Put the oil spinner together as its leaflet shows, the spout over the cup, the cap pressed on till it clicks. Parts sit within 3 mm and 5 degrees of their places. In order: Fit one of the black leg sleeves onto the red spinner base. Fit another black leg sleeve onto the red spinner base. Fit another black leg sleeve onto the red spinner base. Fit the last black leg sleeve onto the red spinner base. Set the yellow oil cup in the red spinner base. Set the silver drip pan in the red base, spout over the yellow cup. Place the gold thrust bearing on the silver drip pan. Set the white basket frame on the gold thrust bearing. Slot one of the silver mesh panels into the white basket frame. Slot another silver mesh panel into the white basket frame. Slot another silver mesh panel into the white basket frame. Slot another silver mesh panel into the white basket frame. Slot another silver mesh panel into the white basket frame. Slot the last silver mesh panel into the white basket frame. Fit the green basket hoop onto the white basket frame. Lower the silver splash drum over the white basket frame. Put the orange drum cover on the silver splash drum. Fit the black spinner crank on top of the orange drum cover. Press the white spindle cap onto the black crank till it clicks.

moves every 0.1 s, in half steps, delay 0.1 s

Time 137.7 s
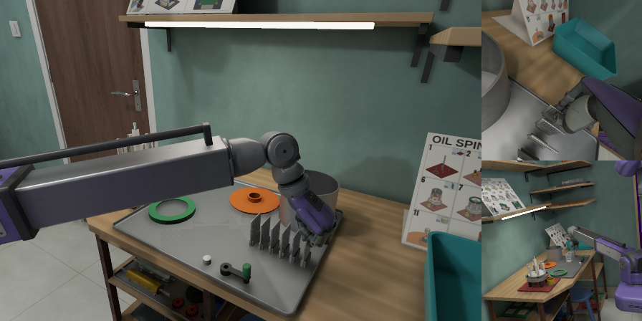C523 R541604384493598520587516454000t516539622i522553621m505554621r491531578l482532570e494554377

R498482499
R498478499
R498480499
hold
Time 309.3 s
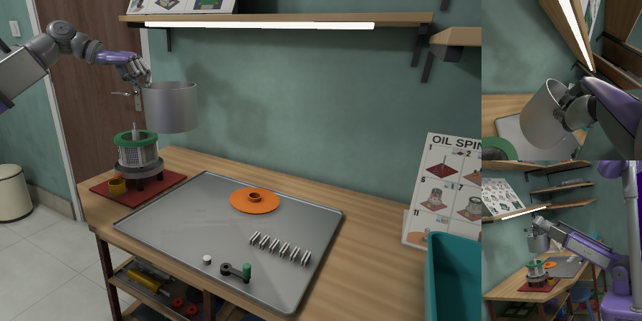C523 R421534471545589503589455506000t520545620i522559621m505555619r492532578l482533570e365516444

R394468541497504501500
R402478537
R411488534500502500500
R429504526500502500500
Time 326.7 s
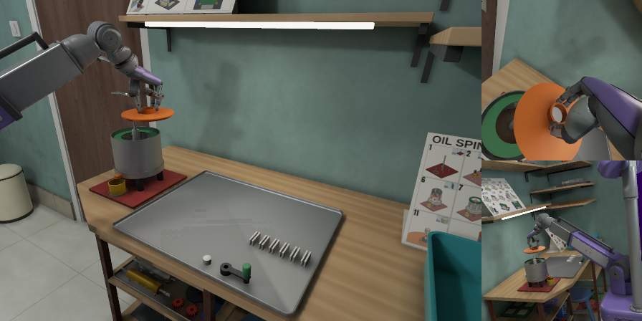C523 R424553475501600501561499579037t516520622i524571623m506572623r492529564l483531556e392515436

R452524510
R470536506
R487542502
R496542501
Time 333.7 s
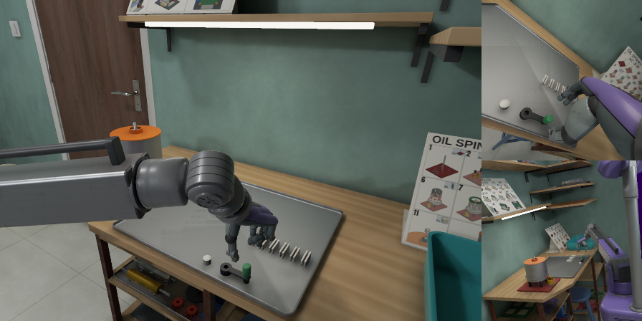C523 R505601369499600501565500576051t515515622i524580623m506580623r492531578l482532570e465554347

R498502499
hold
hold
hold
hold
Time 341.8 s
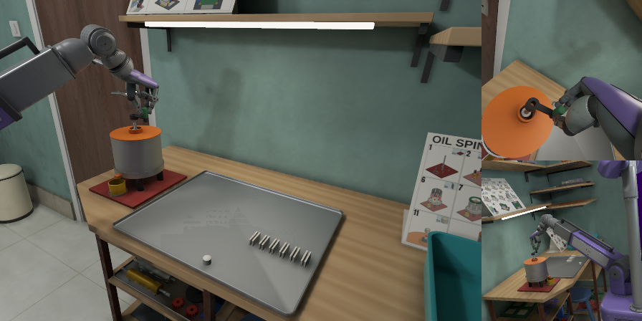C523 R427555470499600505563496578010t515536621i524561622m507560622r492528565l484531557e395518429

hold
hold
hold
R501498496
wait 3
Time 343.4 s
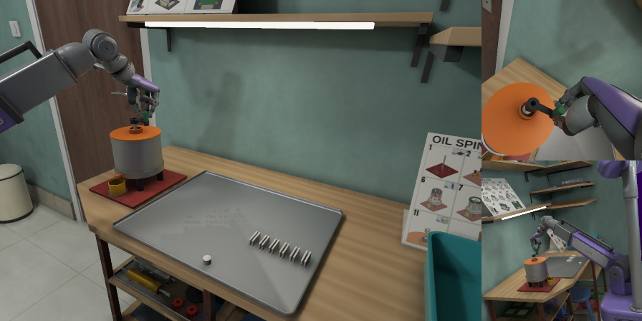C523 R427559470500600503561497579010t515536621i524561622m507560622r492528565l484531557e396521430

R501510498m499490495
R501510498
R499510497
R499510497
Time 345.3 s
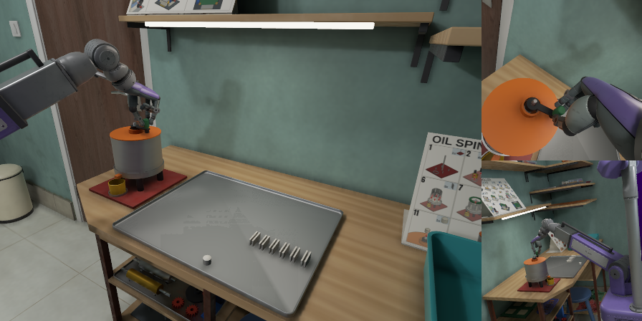C523 R427564470500600503561497579013t515534622i524562623m506562622r492528566l483531557e395525429

Ri500502500m500501500r500500499l501500500
Rt500497500i500503500m500503500l501500500
Rt500496500i500504500m500505500
Ri500502500m500503500
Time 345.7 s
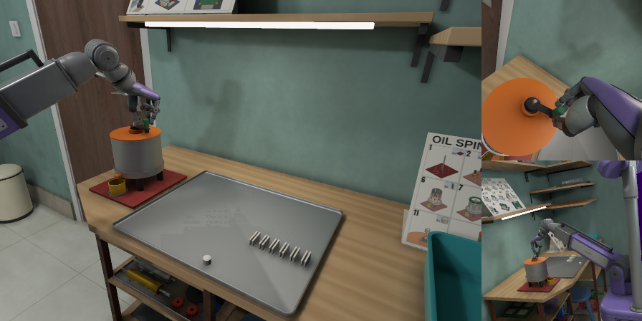C523 R427564470500600503561497579017t515532622i524565623m506564622r492528565l483531556e395525429

R501496498t500497500i500501500r500500503l500500502
R501490498t500497500m500501500l499500508
R500476500r499502508l500499508
R500462500i500501500r499502507l499501509
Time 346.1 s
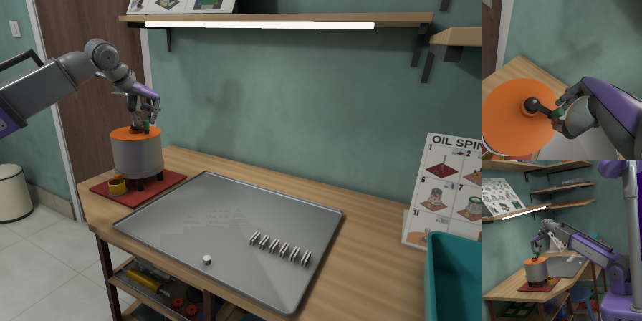C523 R427563470500600503561497579023t515528622i524566623m506567622r492528569l483531561e395524429

R500460500r500501505l500501504
R499468497r500501503l500501502
R499482497r500501503l500501502
Rl500501504
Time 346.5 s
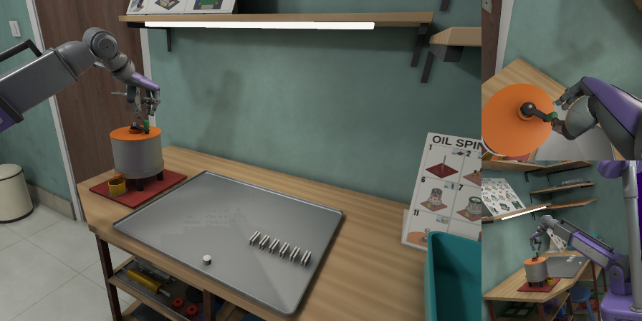C523 R427556470500600503561497579025t515528622i524567623m506567622r492530576l482531566e396518430

Rl500501504
R501498498
hold
R501494496t500498500i500502500m500503500
R503490492500502500500
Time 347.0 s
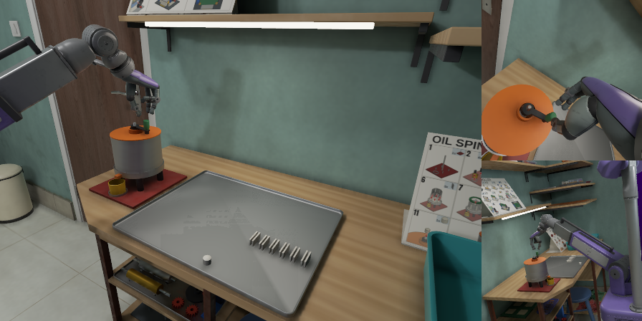C523 R427555470500600503561497579026t515527622i524568623m506568622r492531578l482532570e396518429

R512490479500506500500
R525496460500510500500
R537512439500512500500
R546532423500516500500
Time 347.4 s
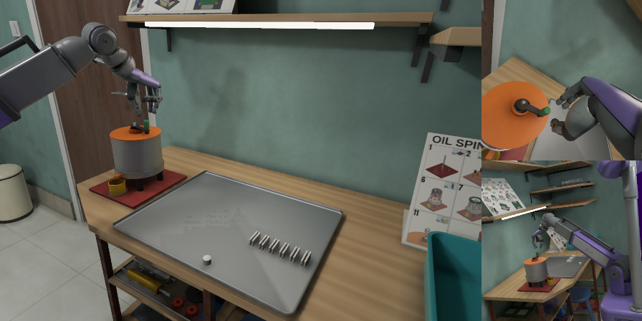C523 R432556461500600503566497575029t515526622i524569623m506570622r492531578l482532570e398518424

R552550414498518499500
R556558409498520499500
R556558409498520499500
R556556407498520499500
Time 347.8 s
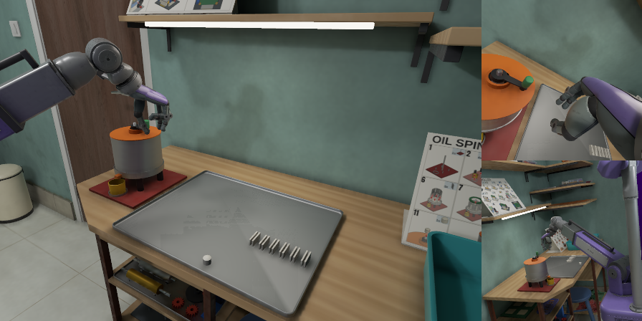C523 R442566446500600503575498567029t515526622i524569623m506570622r492531578l482532570e404527412

R556554409498520499500
R556554407498520499500
R556554407498520499500
R556552407498520499500
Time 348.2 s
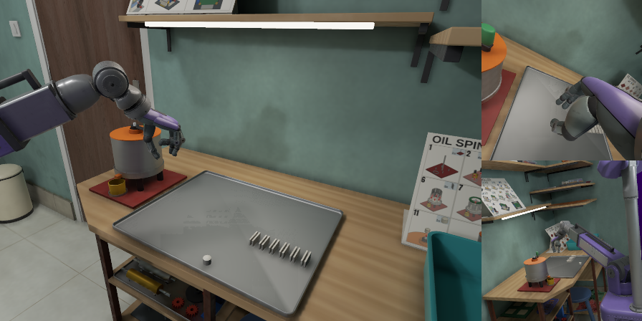C523 R454578425500600502584499555029t515526622i524569623m506570622r492531578l482532570e410536399

R557550406498522499500
R557550406497522501500
R557548406498520499500
R559548406496520499500
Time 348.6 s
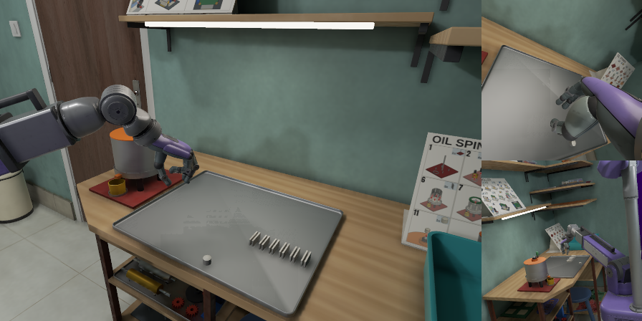C523 R464587409500600502590499544029t515526622i524569623m506570622r492531578l482532570e418544386

R557546406496520499500
R556546407498522499500
R552546414498520499500
R548546426498518499500
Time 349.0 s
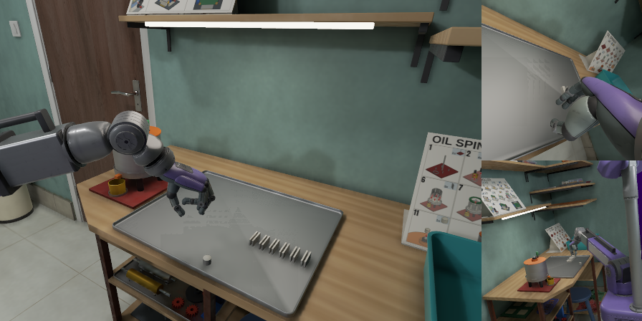C523 R476597391500600501595500531029t515526622i524569623m506570622r492531578l482532570e426552375

R536548441498514499500
R526546456498510499500
R516540474498506499500
R509528486
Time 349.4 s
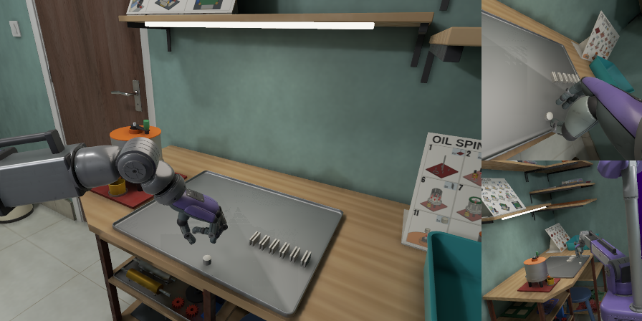C523 R482607381500600500597500523029t515526622i524569623m506570622r492531578l482532570e431559369

R502516494
hold
hold
hold
hold
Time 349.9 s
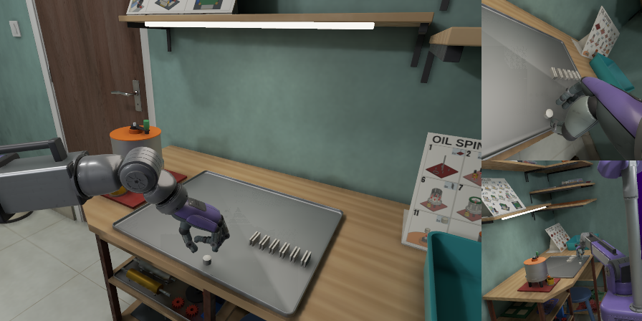C523 R482608380500600500597500523029t515526622i524569623m506570622r492531578l482532570e431561368

hold
R499498502
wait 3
R499506502
R501514504
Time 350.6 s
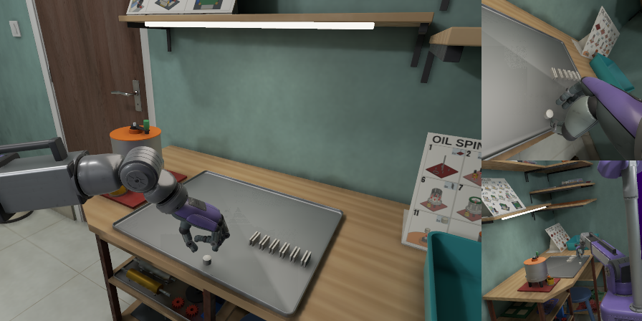C523 R482608381500600500597500523029t515526622i524569623m506570622r492531578l482532570e431561369

R504526508
R504532508
R502534505500502500500
R501530503
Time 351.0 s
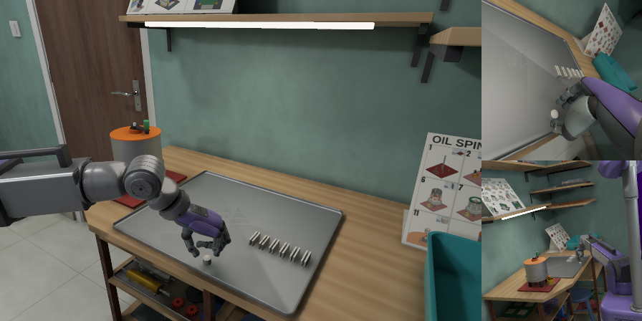C523 R483615382500600500597500523029t515526622i524569623m506570622r492531578l482532570e432566370

R500522500
R500512500
hold
hold
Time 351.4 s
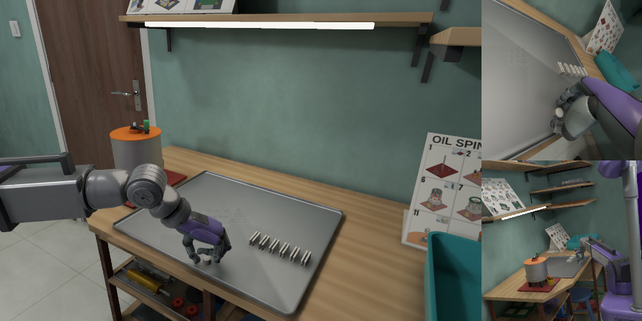C523 R483618382500600500597500523029t515526622i524569623m506570622r492531578l482532570e432569370

hold
Rt500504500i500497500m500498500
Rt500505500i500496500m500496500
Rt500505500i500496500
Rt500505500i500496500m500496500
Rt500504500i500496500m500496501
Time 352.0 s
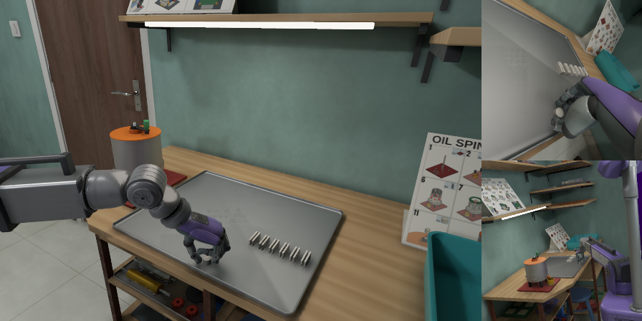C523 R483618382500600500597500523019t515531622i524565623m506566622r492531578l482532570e432569370

Rt500504500i500495499m500496500
Rt500504500i500496499m500495500
Rt500499500m500499500
Rt500504498i499501500m500498499
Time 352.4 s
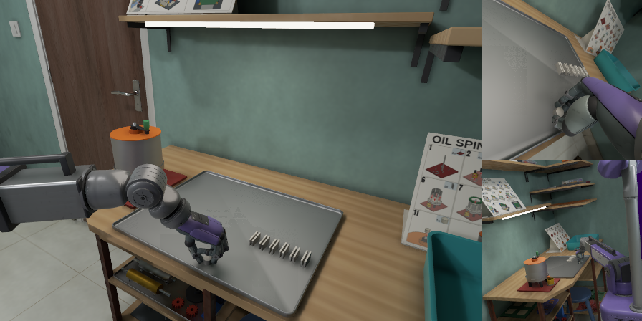C523 R483618382500600500597500523013t515533623i524561622m506562623r492531578l482532570e432569370

Rt501509496i499499500m500496498r500499496l501499498
Rt501513495i499497499m500494497l501499496
Rt501511496i499495499r500499496l502499496
Rr500499496l502499496
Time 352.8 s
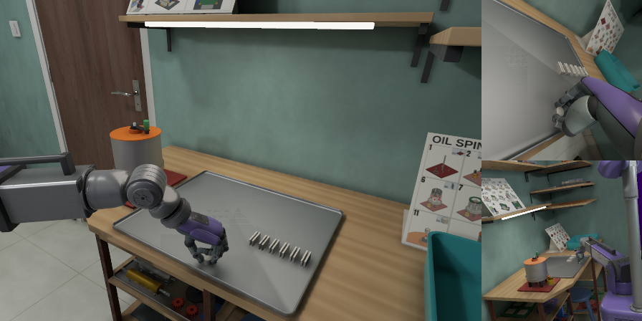C523 R483618382500600500597500523012t516535621i524562622m506563623r492530575l483531567e432569370

R498492499r500499496l501499496
R498482499r500499496l501499496
R500468500r500499496l501499496
R500464500r500499496
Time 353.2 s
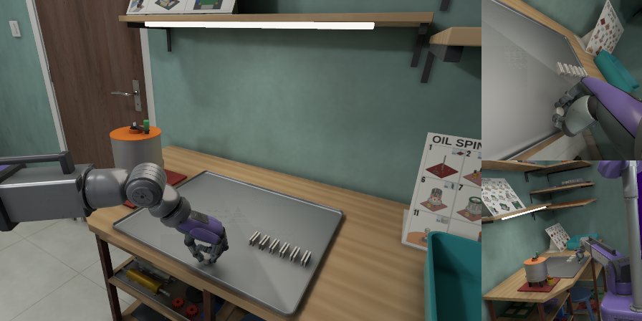C523 R483615382500600500597500523012t516535621i523561623m506562623r492529571l484530561e432567370

R499468502r500499496l500500498
R497480501t500509497r500499496
R500488500
Rr500500497l500501499
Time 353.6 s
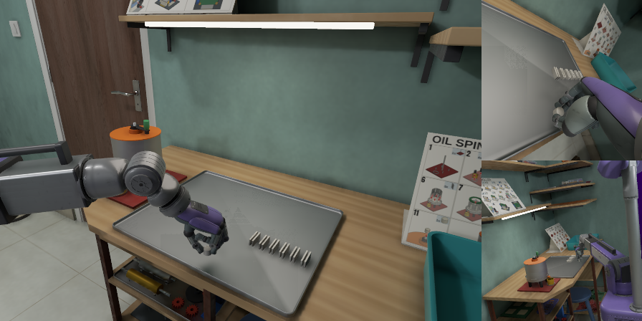C523 R483610382500600500597500523012t515535621i523561623m506562622r492528567l483530559e432563370

hold
hold
R497490503r500501497l500501500
R493478508500498500500
